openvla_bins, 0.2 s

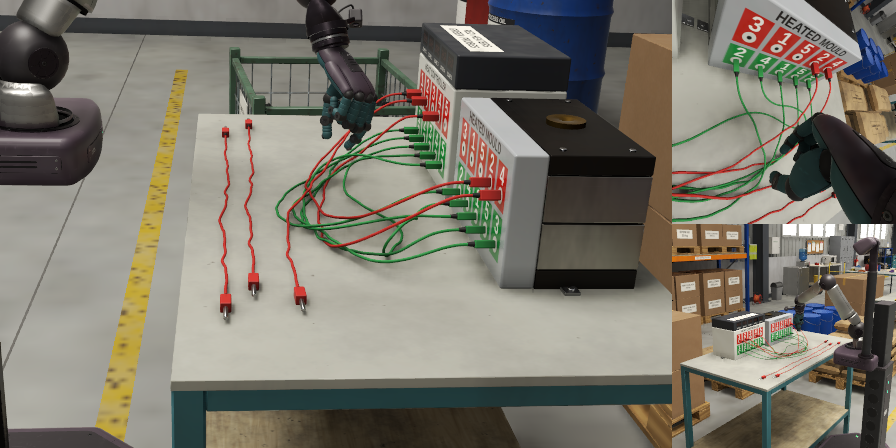R 5 -139 1559, -31 89 33, 80 43 -42, 14, tips 15 26 124, 15 68 125, 7 43 74, -10 41 66, -21 39 60. Base. Camera 574, 5 -93 -36

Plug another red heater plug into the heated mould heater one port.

122 145 94 118 107 115 38 128 128 128 128 128 128 128 128 128 128 128 128 128 128 128 128 128 128
